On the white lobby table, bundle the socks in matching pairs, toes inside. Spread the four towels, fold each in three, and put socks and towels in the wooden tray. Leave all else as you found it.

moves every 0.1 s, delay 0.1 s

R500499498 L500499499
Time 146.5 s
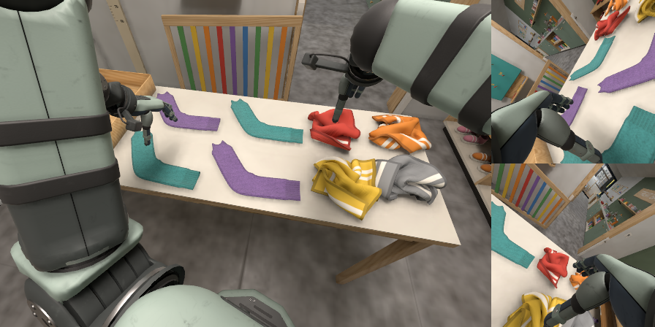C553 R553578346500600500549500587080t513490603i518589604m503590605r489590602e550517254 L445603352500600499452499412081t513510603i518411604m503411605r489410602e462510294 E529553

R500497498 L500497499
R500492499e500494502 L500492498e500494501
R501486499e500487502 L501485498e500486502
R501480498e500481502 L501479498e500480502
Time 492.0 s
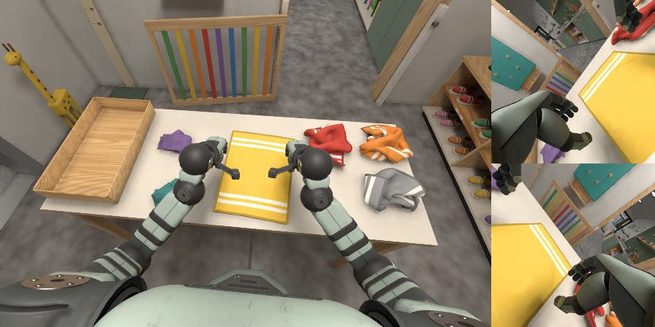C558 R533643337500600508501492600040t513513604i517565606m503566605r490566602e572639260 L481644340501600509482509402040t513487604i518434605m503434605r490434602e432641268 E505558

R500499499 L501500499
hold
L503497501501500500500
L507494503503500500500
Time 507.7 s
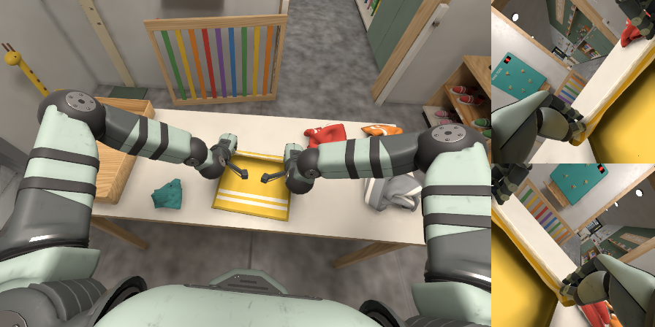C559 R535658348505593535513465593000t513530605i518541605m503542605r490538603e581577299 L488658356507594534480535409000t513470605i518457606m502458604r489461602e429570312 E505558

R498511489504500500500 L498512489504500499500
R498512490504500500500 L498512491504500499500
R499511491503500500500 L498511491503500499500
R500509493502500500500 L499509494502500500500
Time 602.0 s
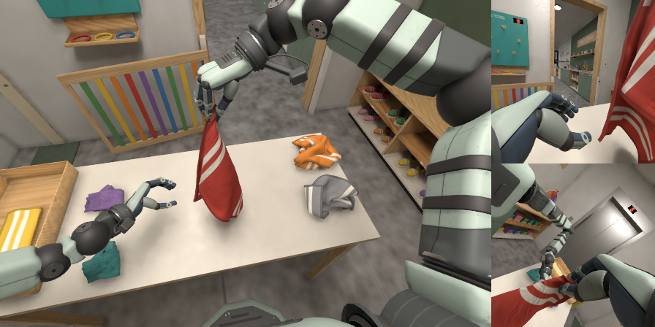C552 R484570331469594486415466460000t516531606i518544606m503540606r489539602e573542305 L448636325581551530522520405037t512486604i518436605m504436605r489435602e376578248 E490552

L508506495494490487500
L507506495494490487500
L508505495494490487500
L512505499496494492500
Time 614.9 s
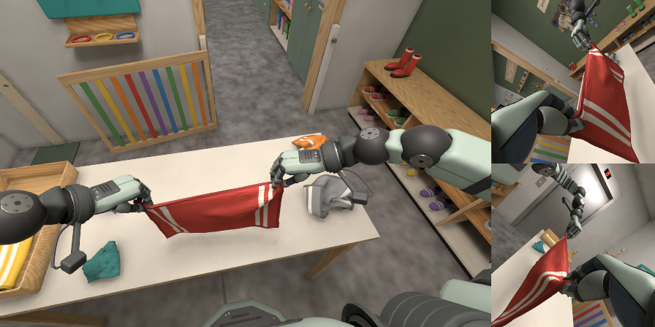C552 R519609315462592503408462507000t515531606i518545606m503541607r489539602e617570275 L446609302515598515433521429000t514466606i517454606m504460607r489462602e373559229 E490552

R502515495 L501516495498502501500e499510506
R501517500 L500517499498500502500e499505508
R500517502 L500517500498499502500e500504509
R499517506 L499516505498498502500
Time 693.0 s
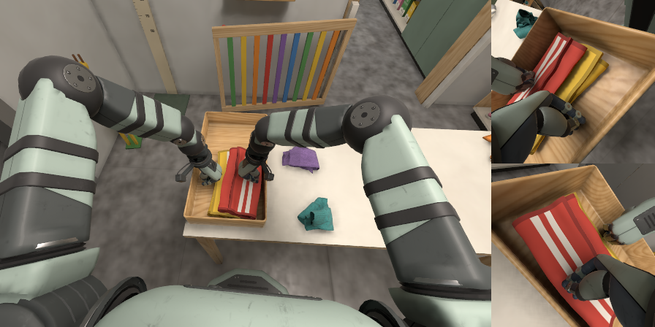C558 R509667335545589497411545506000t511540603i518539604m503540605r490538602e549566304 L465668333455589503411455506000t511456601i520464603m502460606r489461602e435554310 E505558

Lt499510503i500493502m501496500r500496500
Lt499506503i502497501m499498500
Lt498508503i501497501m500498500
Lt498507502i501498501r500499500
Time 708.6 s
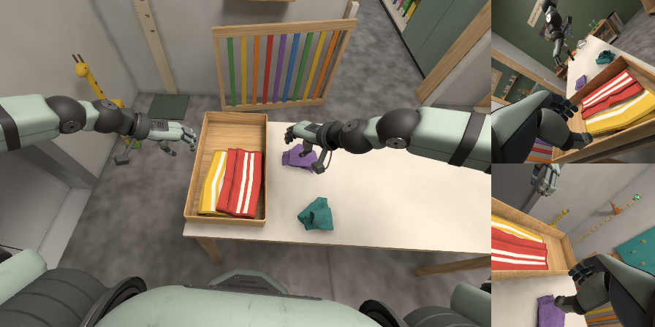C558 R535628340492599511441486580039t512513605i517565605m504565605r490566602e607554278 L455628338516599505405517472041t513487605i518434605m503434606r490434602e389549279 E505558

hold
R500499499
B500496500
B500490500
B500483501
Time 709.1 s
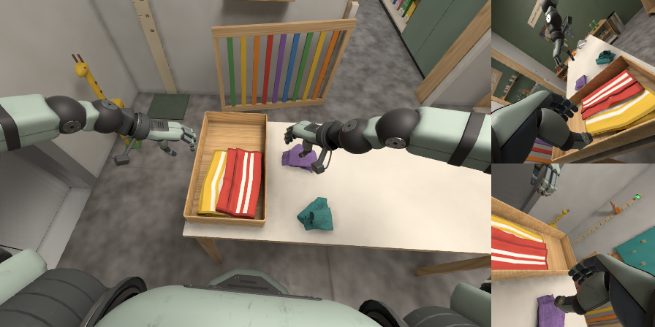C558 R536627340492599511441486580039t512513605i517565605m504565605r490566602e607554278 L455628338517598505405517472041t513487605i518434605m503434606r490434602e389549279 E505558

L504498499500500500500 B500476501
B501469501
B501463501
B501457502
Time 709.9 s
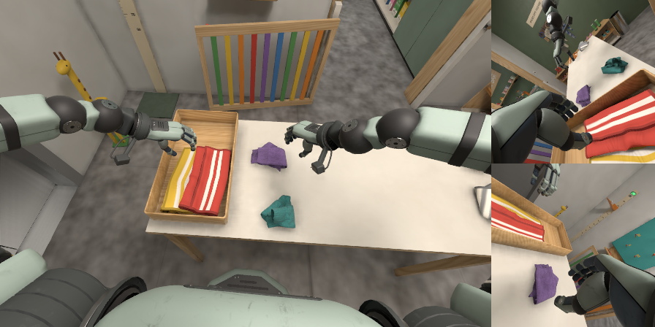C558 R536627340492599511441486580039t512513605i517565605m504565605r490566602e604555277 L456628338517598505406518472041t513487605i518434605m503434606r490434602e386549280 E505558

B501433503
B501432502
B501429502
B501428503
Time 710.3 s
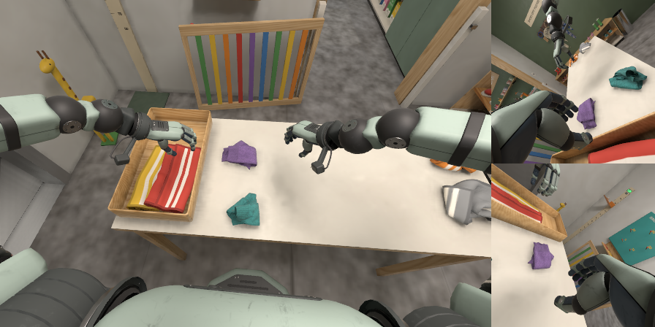C558 R535628340492599511441486580039t512513605i517565605m504565605r490566602e603554278 L455628338517598505406517472041t513487605i518434605m503434606r490434602e385549280 E505558

B501426503
B501427503
B501428503
B501430503
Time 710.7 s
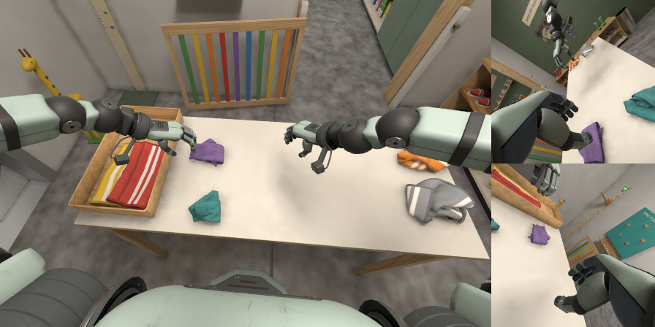C558 R535628340492599511441486580039t512513605i517565605m504565605r490566602e602554278 L455627338517599505405517472041t513487605i518434605m503434606r490434602e384549280 E505558

B501431502
L499500499 B501433502
B501436502
B500441502
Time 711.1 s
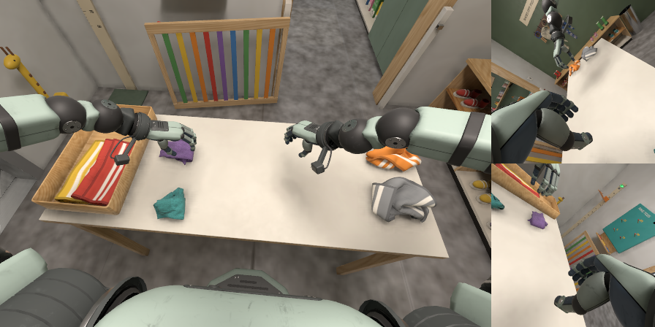C558 R535628340492599511441486580039t512513605i517565605m504565605r490566602e606554278 L455628338517599505405517472041t513487605i518434605m503434606r490434602e388549279 E505558

B500445502
B501450502
B501455502
B501462502
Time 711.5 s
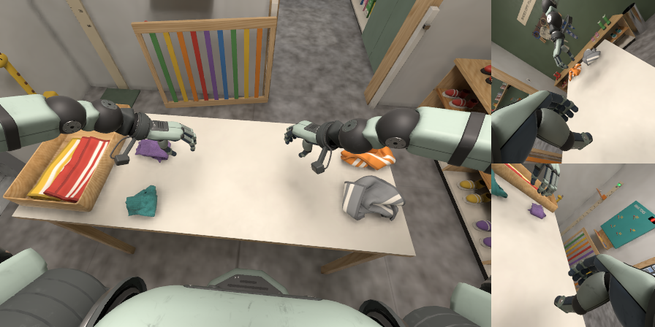C558 R535627340492599511441486580039t512513605i517565605m504565605r490566602e604554278 L455627338517599505405517472041t513487605i518434605m503434606r490434602e386549280 E505558

B500468501
B500475501
B500482501
B500489501
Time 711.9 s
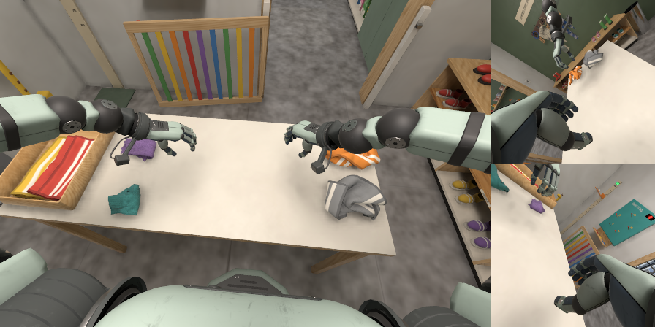C558 R535628340492599511441486580039t512513605i517565605m504565605r490566602e605554278 L455627338516599505405517472041t513487605i518434605m503434606r490434602e387549280 E505558

hold
hold
hold
E493498
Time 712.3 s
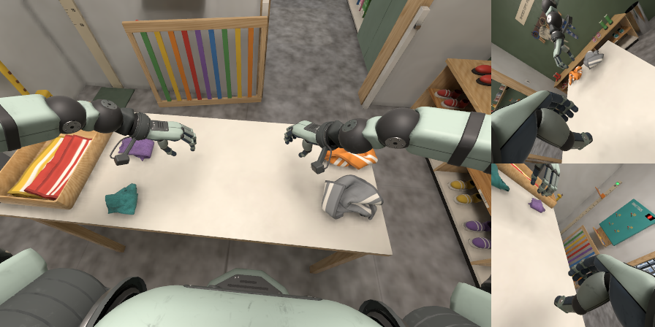C558 R535628340492599511441486580039t512513605i517565605m504565605r490566602e607554278 L455628338517598505406517472041t513487605i518434605m503434606r490434602e388549279 E505558

E471493
E446487
E433484
E442486
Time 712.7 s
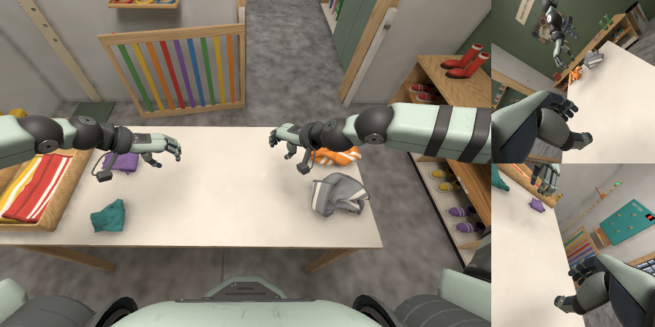C556 R516628344490599510429486569039t512513605i517565605m504565605r490566602e597555294 L438628328516598508412517457041t513487605i518434605m503434606r490434602e382550260 E495556

hold
hold
hold
hold
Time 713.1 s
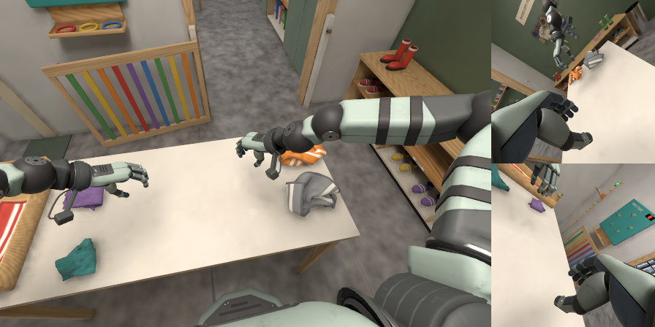C554 R503629345489599508421486560039t512513605i517565605m504565605r490566602e589556306 L426629320515598509417517446041t513487605i518434605m503434606r490434602e379550245 E488554

hold
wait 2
R516503497501497502500t500502500r500498500
R532506495503494504500t501506499i500497500m500499500
R541508494503493506500t500502500i500499500r500499500
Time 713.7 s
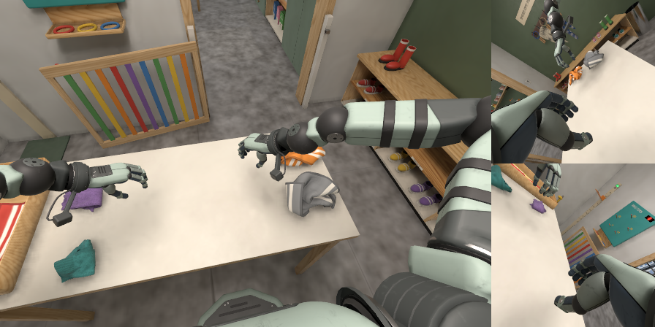C554 R507630344487599509419484557038t512514605i517565605m504565605r490565602e592557304 L426629319515598509418518446041t513487605i518434605m503434606r490434602e380550244 E488554

R541508494503493506500t500503500i500499500r500499500
R539509495503493505500t500498500i500499500m500498500
R538509495503492505500
R537508495503492505500m500499500
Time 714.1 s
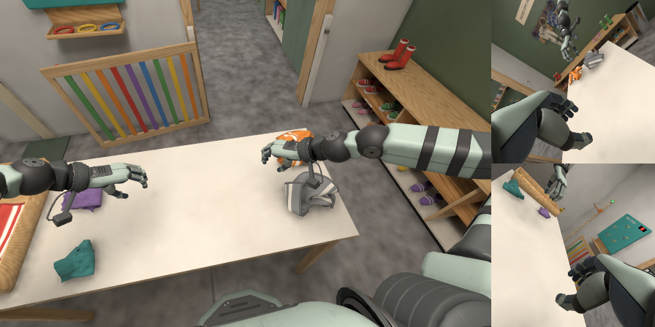C554 R522634342478597512415475547034t513517604i517564605m504564605r490564602e607565292 L426629320514598510418517446041t513487605i518434605m503434606r490434602e379551244 E488554

R538509495503492505500
R536514497503491506500
R532519499503488507500
R530522500502487507500
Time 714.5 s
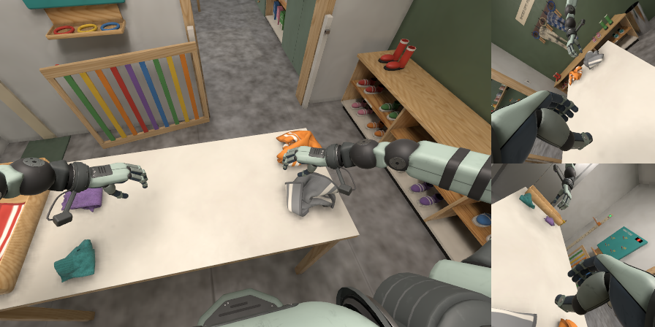C554 R537639341468594512413466535035t513515604i517563605m504563605r490564602e616571280 L426629320515598510418517446041t513487605i518434605m503434606r490434602e379551245 E488554

R530522500502487507500
R529521500502487508500
R527520499502487507500
R517512498501492504500
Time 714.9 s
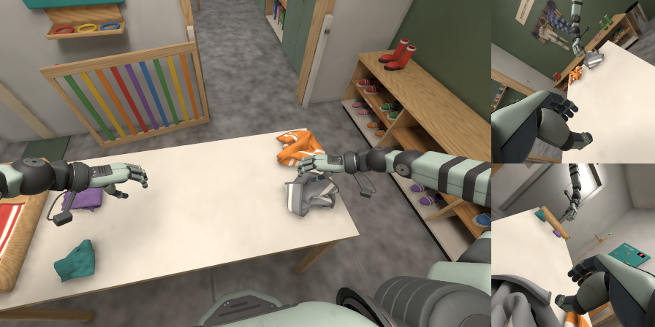C554 R550648341456589508412455516035t513515604i517563605m504563605r490564602e615575281 L426629320515598509418517446041t513487605i518434605m503434606r490434602e379551245 E488554

R506504498
hold
R499499499500500500500
R499499499
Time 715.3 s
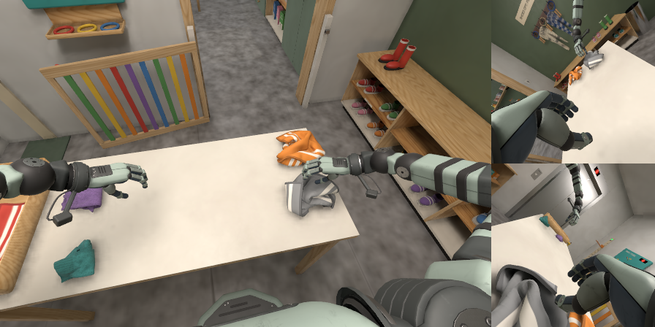C554 R553650341454588506412453512035t513515604i517563605m504563605r490564602e614576283 L426629320514598509418517446041t513487605i518434605m503434606r490434602e379551245 E488554

R499500499
R495504497501504502500
R490508495501508504500
R489510494501511505500
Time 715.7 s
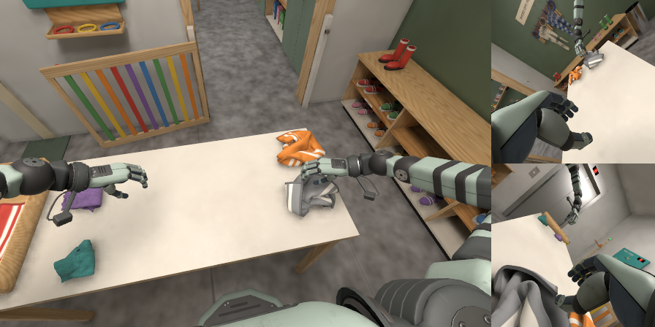C554 R551652340452587508414451515035t513515604i517563605m504563605r490564602e614577283 L426629320515598509418517446041t513487605i518434605m503434606r490434602e379550244 E488554

R489510495501511504500
R492510496500507503500
R496509498
R498510500
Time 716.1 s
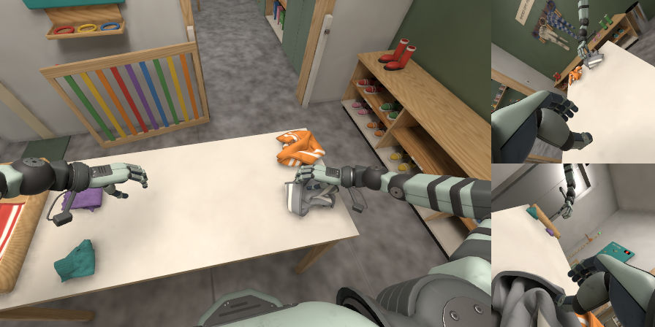C554 R547656339449585515419447524035t513515604i517563605m504563605r490564602e614580282 L426629320514598510418517446041t513487605i518434605m503434606r490434602e379551245 E488554

R498509500
R498505499
hold
hold
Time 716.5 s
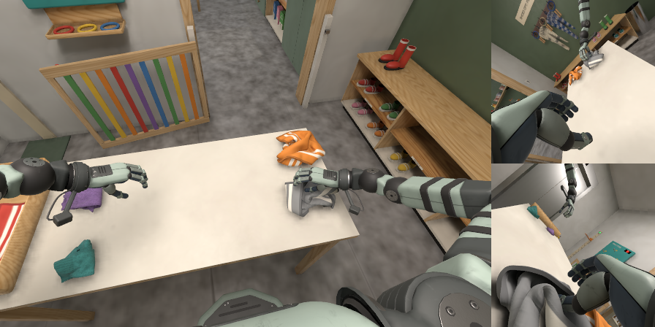C554 R547659339449585515419447524035t513515604i517563605m504563605r490564602e613582284 L426629320514598509418517446041t513487605i518434605m503434606r490434602e379551245 E488554

R498500499
R496501500
R496501500
hold
hold
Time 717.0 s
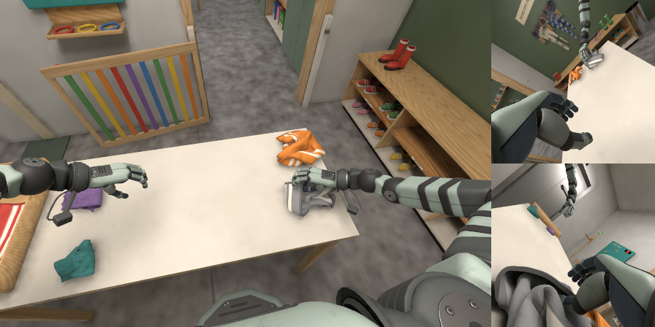C554 R545660339449585515419447524035t513515604i517563605m504563605r490564602e612582285 L426629320515598509418517446041t513487605i518434605m503434606r490434602e379551245 E488554

hold
R500500499t500503500i500497500m500497500r500497500
R500501500t500505500i500495500m500495500r500495500
R499501500r500495500
R499501499t500504500i500495500m500495500r500495500
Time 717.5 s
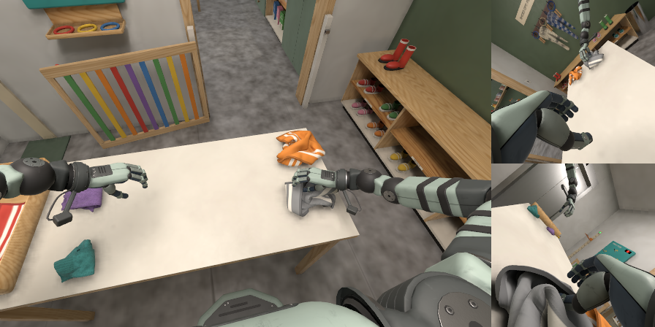C554 R545660340449585515419447524029t513518604i517560605m504560605r490560602e612583286 L426629320515598509418517446041t513487605i518434605m503434606r490434602e379551245 E488554

R499501499t500504500i500495500m500495500r500495500
R499501499m500495500r500495500
R499501500t500504500i501495500m500495500r500495500
R499501500t500504500i501495500m500495500r500495500
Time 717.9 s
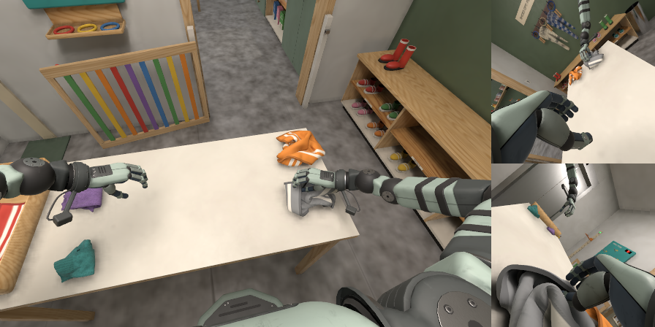C554 R545661340449585515419447524019t513522604i517554605m504554605r490554602e611583286 L426629320514598509418517446041t513487605i518434605m503434606r490434602e379551245 E488554

R499501500t500504500i500495500m500495500r500495500
R499501499t500504500i500495500m500495500r500495500
R499501499t500504500i500495500m500495500r500495500
R499501499t500504500i500495500m500495500r500495500
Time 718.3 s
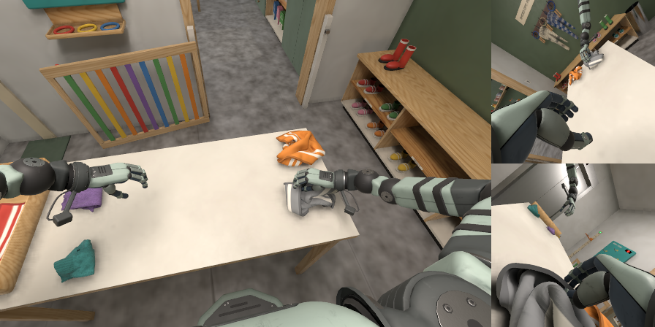C554 R544662340449585515419447524009t513526604i518548605m504548605r490548602e611584287 L426629320515598509418517446041t513487605i518434605m503434606r490434602e379551245 E488554

Rt500504500i500495500m500495500r500495500
Rt499505500i500494500m500495500r500495500
Rt499505500i500494499m500494500r500495500
Rt500507499i500493498m500494499r500495500
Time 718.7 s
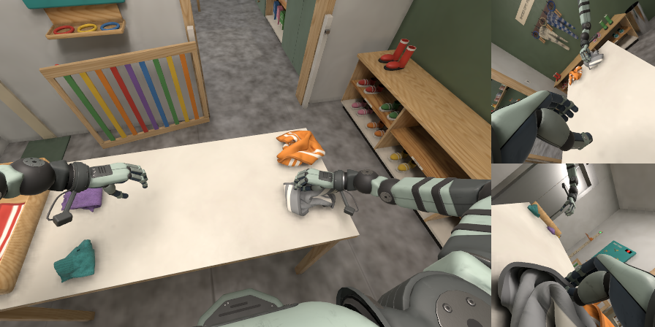C554 R544662340449585515419447524003t513529605i518544606m503544606r490542602e611584287 L426629320515598509418517446041t513487605i518434605m503434606r490434602e379551245 E488554

Rt500505499i499496499m500497499
Rt501518494i498490496m500494496
Rt503528488i497484492m501491494
Rt504534483i498480490m501488493
hold
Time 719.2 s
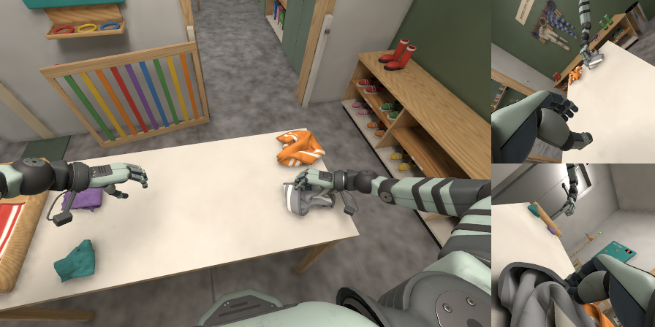C554 R544662340449585515419447524001t512529605i517542605m503543607r490538602e611584287 L426629320515598509418517446041t513487605i518434605m503434606r490434602e379551245 E488554

Ri497480490
hold
hold
hold
R498492498500500499500
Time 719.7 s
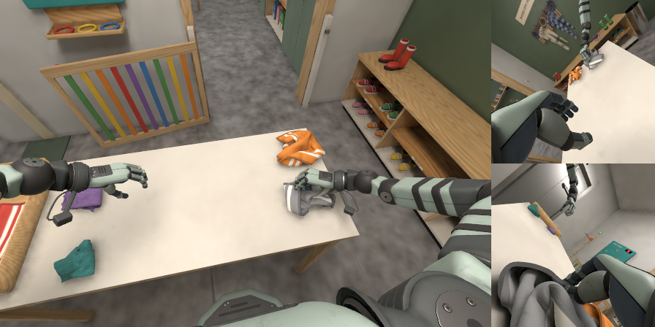C554 R544662340449585515419447524001t513530605i518543606m506544607r490538602e611584287 L426629320515598509418517446041t513487605i518434605m503434606r490434602e379551245 E488554

R495485497500500497500e506493492
R494482497500500497500e507489492
R495482496499500497500e505489494
R495482497499500497500e505491493
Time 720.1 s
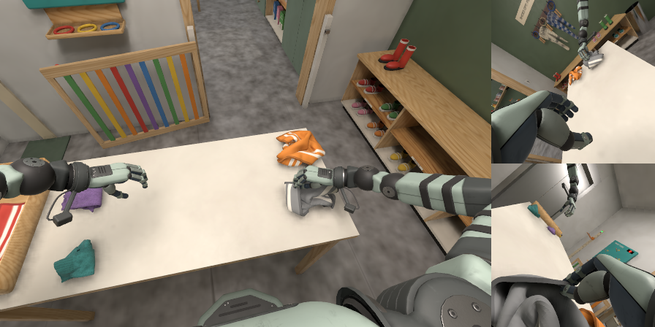C554 R542657339452586515417450525001t513530605i518542606m506543607r490538602e613581284 L426629320514598509418517446041t513487605i518434605m503434606r490434602e379551245 E488554

R494481497499500497500
R491475497499500497500
R487467496499500497500
R484463495499501497500
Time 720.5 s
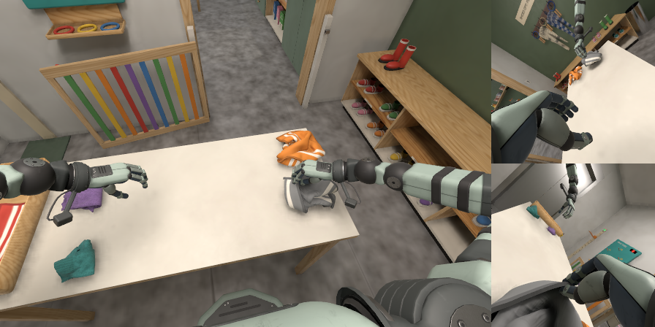C554 R539648338456589513415454526001t513529605i518542606m506543607r490538602e615577281 L426629320514598509418517446041t513487605i518434605m503434606r490434602e379551245 E488554

R484464495500501497500
R485464496499501497500
R485464496499501497500
R485464496499502497500
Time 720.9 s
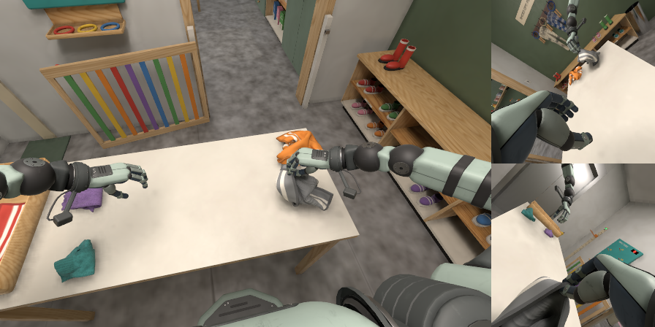C554 R533633337460591513414458528001t513529605i518542606m506543607r490538602e617574277 L426629320515598509418517446041t513487605i518434605m503434606r490434602e379551245 E488554

R485464495
R485464495499501498500
R484465496499501497500
R482468496
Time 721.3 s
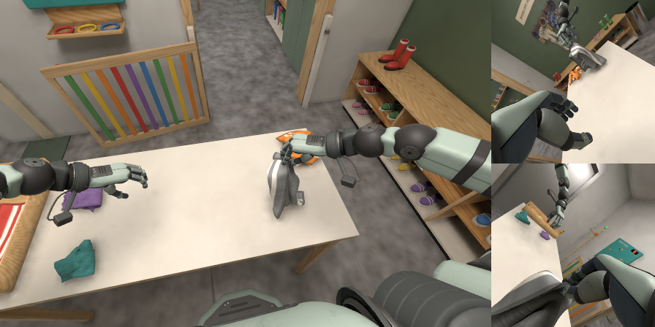C554 R526616336464593512413462531001t513529605i518542606m506543607r490538602e616568278 L426629320514598509418517446041t513487605i518434605m503434606r490434602e379551245 E488554

R481472496500500499500
R480474496
R479475496
R479475496500500499500
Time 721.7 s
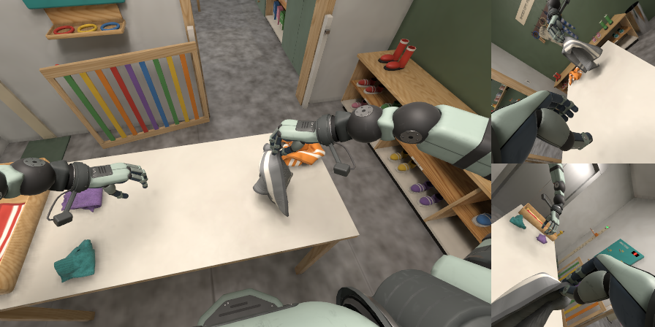C554 R517605334465593512412463531001t513529605i518542606m506543607r490538602e613562282 L426629320514598509418517446041t513487605i518434605m503434606r490434602e379551245 E488554

R480474496
R480474496e488486512
R480475496
R480476497
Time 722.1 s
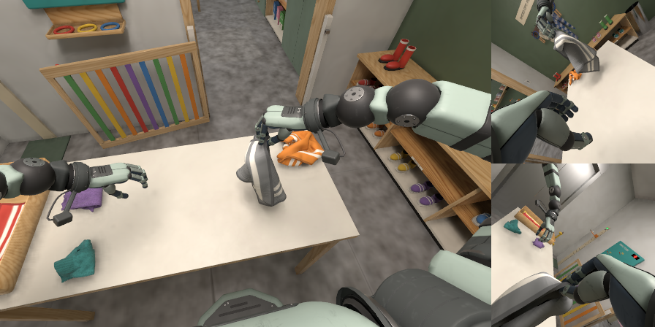C554 R509595333466593512412464531001t513529605i518542606m506543607r490538602e610557286 L426629320515598509418517446041t513487605i518434605m503434606r490434602e379550245 E488554

R480474497500500499500
R480474496
R480475496
R480475496
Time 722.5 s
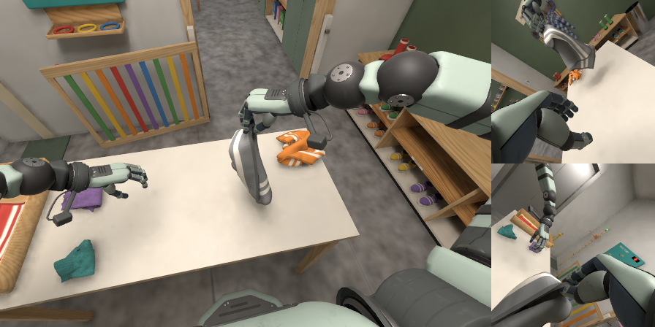C554 R500583333467594512412465531001t513529605i518542606m506543607r490538602e602547291 L426629320515598509418517446041t513487605i518434605m503434606r490434602e379550245 E488554

R480474496500500500500
R481474496499500499500
R482477496
R488485497
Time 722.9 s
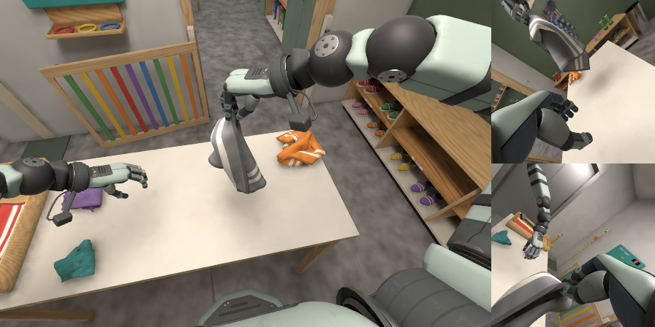C554 R491573331468594511411466531001t513529605i518542606m506543607r490538602e594538293 L426629320515598509418517446041t513487605i518434605m503434606r490434602e379550245 E488554

hold
hold
hold
hold
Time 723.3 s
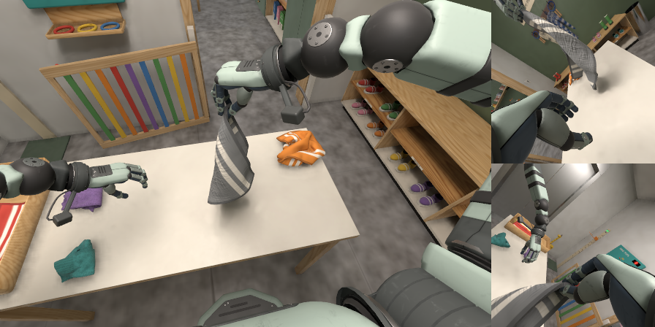C554 R490571331468594511411466531001t513529605i518542606m506543607r490538602e593538293 L426629320515598509418517446041t513487605i518434605m503434606r490434602e379550244 E488554

hold
R501499500
R502499500
hold
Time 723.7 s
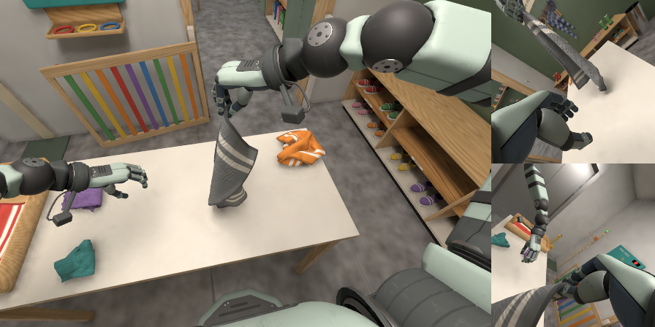C554 R490571332468594511411466531001t513529605i518542606m506543607r490538602e593538293 L426629320515598509418517446041t513487605i518434605m503434606r490434602e379550245 E488554

hold
hold
hold
hold
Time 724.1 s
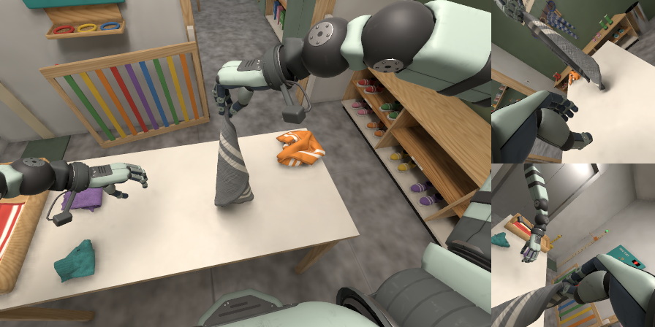C554 R490571332468594511411466531001t513529605i518542606m506543607r490538602e593538293 L426629320515598509418517446041t513487605i518434605m503434606r490434602e379550244 E488554

hold
hold
hold
hold
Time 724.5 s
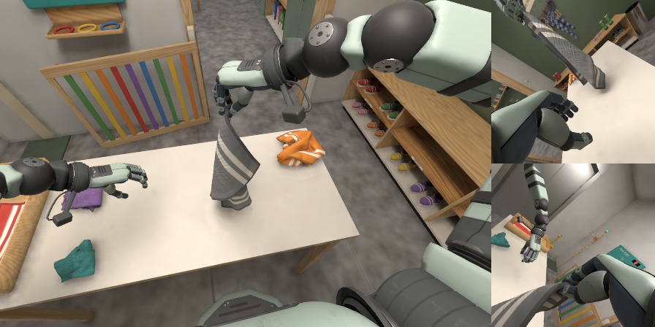C554 R490571332468594511411466531001t513529605i518542606m506543607r490538602e593538293 L426629320515598509418517446041t513487605i518434605m503434606r490434602e379550244 E488554

hold
hold
hold
hold
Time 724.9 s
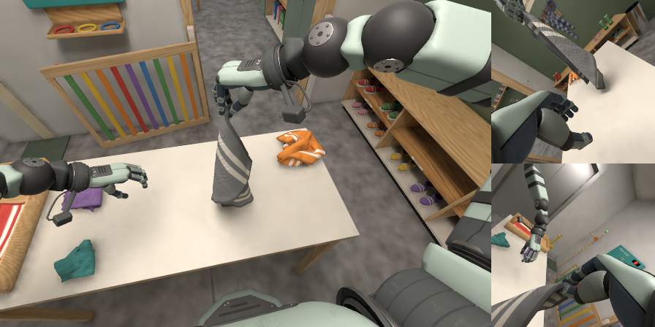C554 R490571332468594511411466531001t513529605i518542606m506543607r490538602e593538293 L426629320515598509418517446041t513487605i518434605m503434606r490434602e379550244 E488554

hold
hold
hold
hold
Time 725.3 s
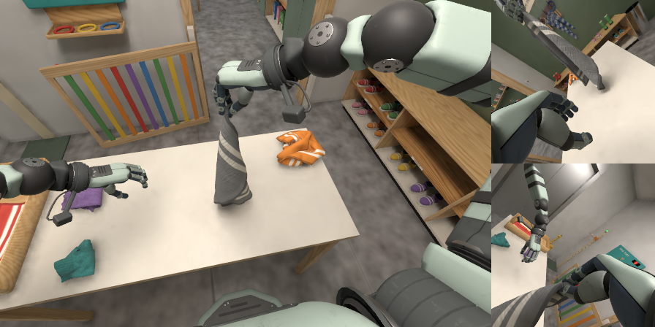C554 R490571332468594511411466531001t513529605i518542606m506543607r490538602e593538293 L426629320515598509418517446041t513487605i518434605m503434606r490434602e379550244 E488554

hold
hold
hold
hold
